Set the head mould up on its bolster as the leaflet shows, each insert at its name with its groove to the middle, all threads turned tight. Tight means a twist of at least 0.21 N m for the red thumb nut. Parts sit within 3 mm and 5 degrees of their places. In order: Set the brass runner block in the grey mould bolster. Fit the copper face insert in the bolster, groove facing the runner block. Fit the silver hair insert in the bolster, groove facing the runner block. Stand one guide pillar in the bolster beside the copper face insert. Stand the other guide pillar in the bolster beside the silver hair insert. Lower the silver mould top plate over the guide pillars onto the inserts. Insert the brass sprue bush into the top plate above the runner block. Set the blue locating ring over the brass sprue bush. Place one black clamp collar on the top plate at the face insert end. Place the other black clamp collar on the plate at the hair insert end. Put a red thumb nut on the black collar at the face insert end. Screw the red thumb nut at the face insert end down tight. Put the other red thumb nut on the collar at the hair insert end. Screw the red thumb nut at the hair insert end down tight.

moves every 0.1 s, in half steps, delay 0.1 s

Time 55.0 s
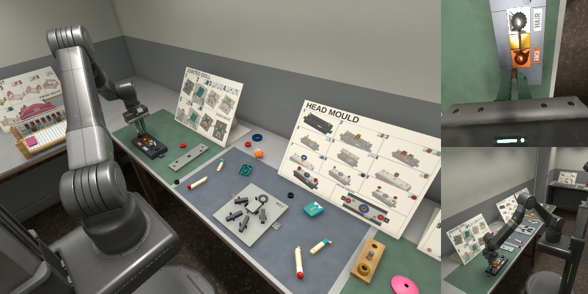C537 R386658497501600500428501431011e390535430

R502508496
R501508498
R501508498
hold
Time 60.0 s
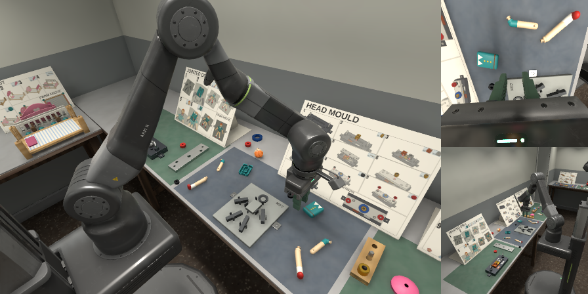C537 R548648360500600501428501431028e484519364

R591498420
R591498420
R591498422
R585502428
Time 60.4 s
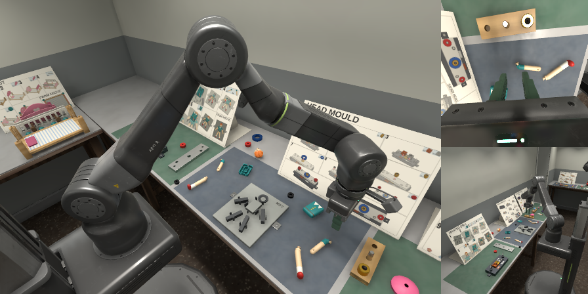C537 R569648342500600501428500431028e496529354

R574504436
R549506456
R524506477
R509502491
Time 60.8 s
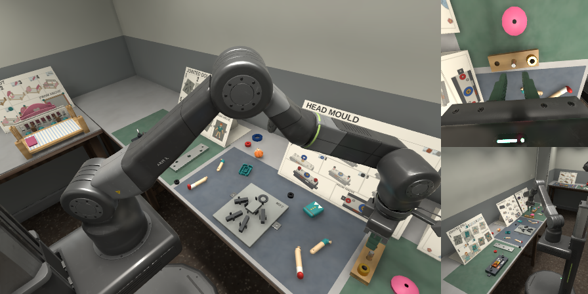C537 R584649330500600501428500431028e505541347

R505500496
hold
hold
hold
hold
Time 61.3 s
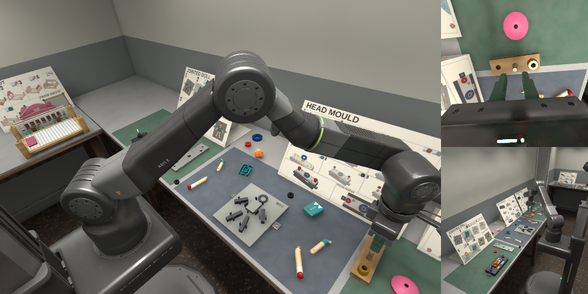C537 R585650329501600500428501431028e507543346

hold
R494498503
hold
hold
hold
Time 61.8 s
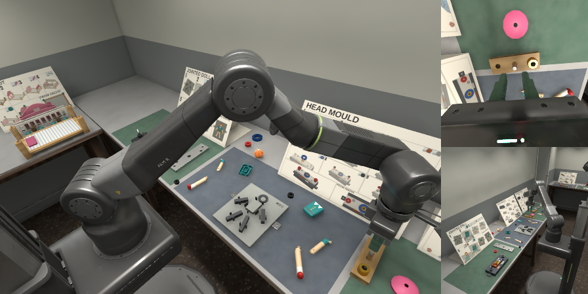C537 R584650330501600500428501431028e506543347

R496514500499502502500
R496532500
R497548501
R497554501
R496542503
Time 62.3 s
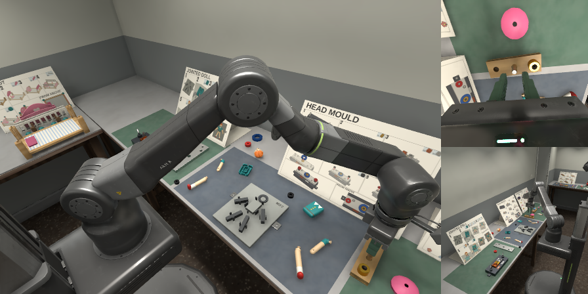C537 R584656330500600500427500432028e508546347

R497524501
hold
R498500499
R497498501500500500472
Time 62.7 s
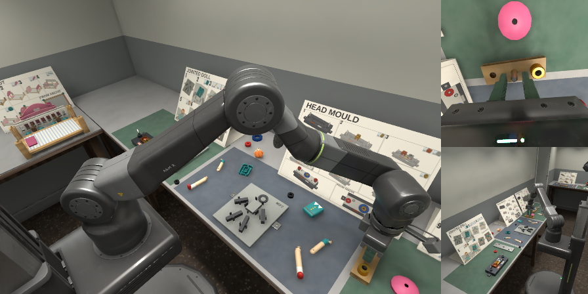C537 R584663330500600500427500432028e510550347

hold
hold
hold
hold
hold
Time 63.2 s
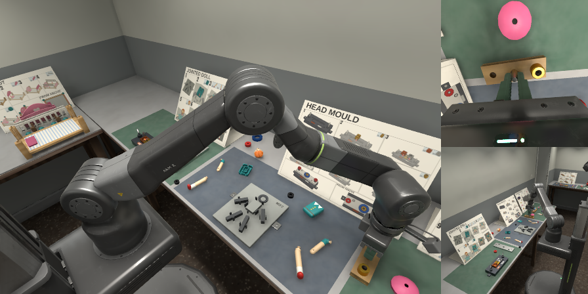C537 R584663330499600500427499432011e511550347

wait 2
R496484500
R492468502501502498500
R480446512501506498500
R462436525500508500500
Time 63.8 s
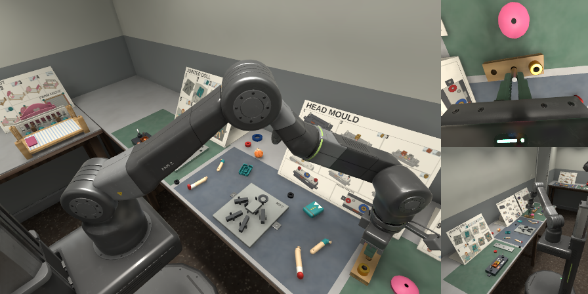C537 R583659331500600500426500433011e509548347

R439444542500506500500
R419462556500506500500
R407480566
R402492572
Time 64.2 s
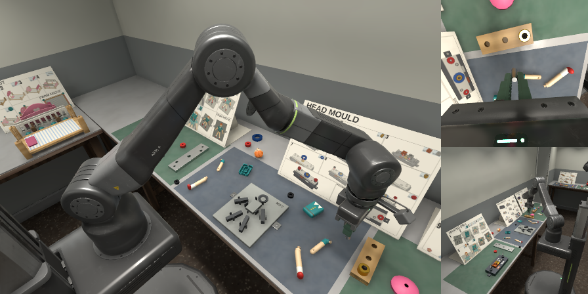C537 R569648341501600500423501436011e499533351

R399498572
R399498572
R399498572
R399496572
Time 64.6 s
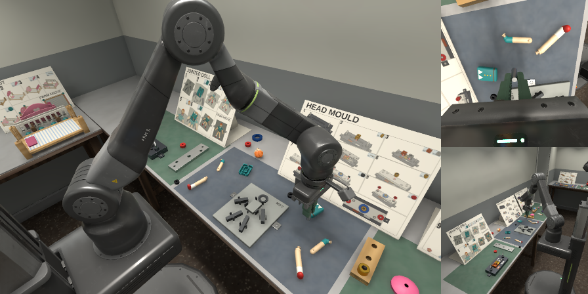C537 R544648359501600500423500436011e484519362

R399496572
R401498573
R401498573
R400498571
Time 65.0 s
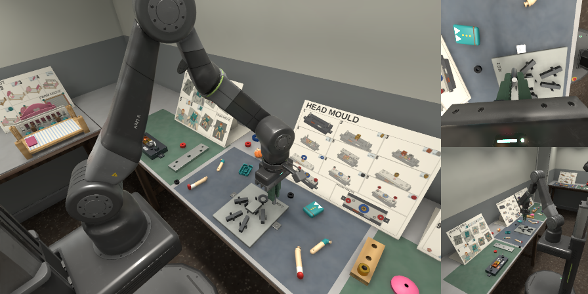C537 R525648373501600500423500436011e474513369

R400498571
R399498572
R401498573
R401498573
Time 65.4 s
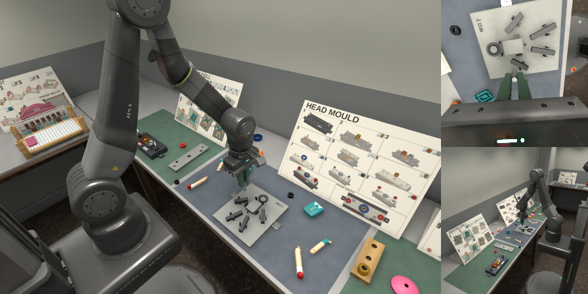C537 R503648389501600500423500436011e461508378

R401498573
R401498573
R401498573501500503500
R401498573
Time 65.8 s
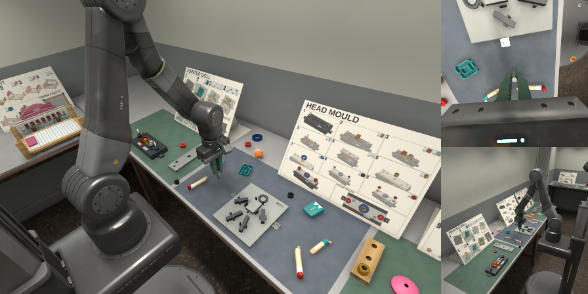C537 R481648406501600499423500436011e447505386

R401498573
R401498573
R401498573
R401498573
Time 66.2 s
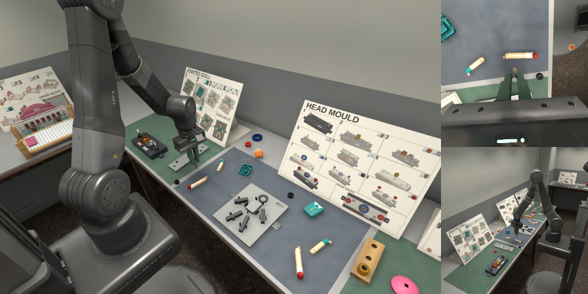C537 R459647422500600499423500436011e433505393

R402498574
R402498574
R401498573
R401498576
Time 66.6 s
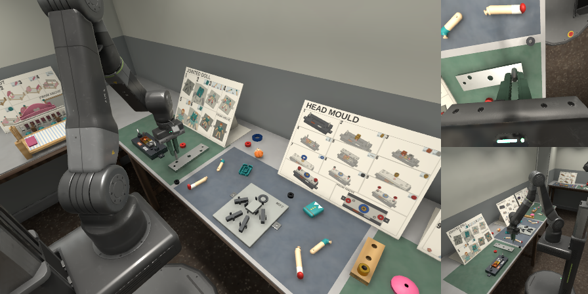C537 R437647438500600499423500436011e420506399

R401498576
R402500574
R408502577502498501500
R416506579502496501500
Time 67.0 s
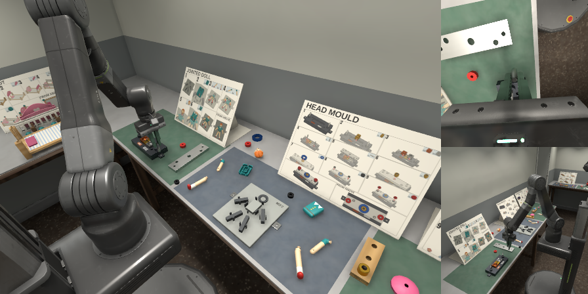C537 R415647454500600499423500436011e407510405

R435520574501492503500
R458530561501490503500
R479530539
R493524517502496501500
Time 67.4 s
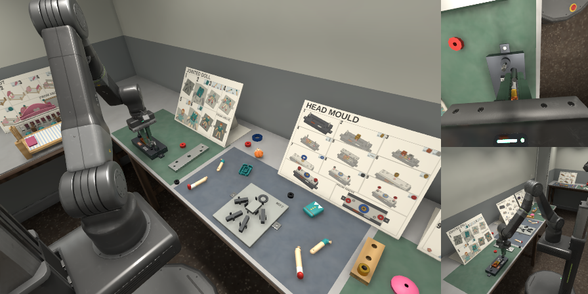C537 R402653469499600500427499432011e399517414

R500512504
R502504501
hold
hold
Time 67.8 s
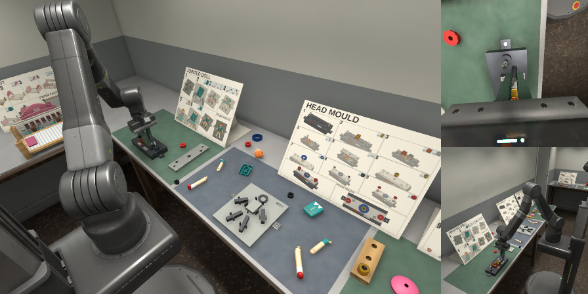C537 R401655471499600500427500431011e398520417

hold
hold
hold
R502500496
R503500495
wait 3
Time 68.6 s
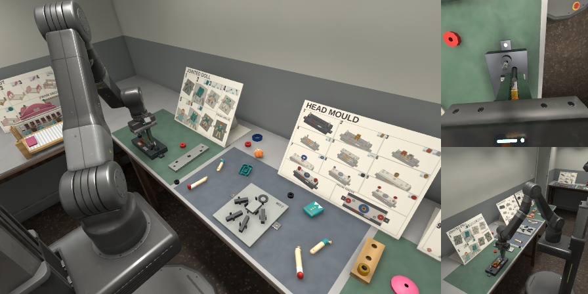C537 R402656470499600500427500431011e398520418

R500500500
R498504499498500499500
R498508499
R500508500
R501508498
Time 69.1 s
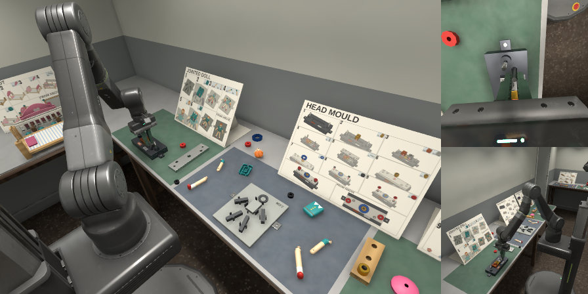C537 R401657470500600499427499431011e398521419

R501508498
R501508498
R501508498
R501508498
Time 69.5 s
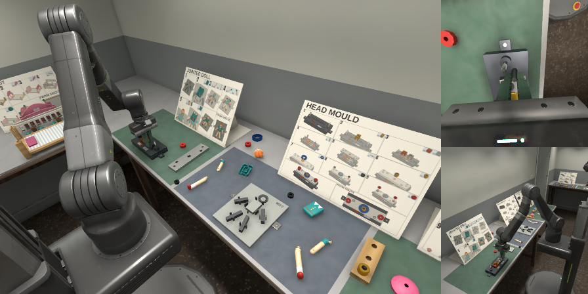C537 R401659471499600499427499431011e397522420

R501508498
R501506498
hold
hold
R501500498500500500512
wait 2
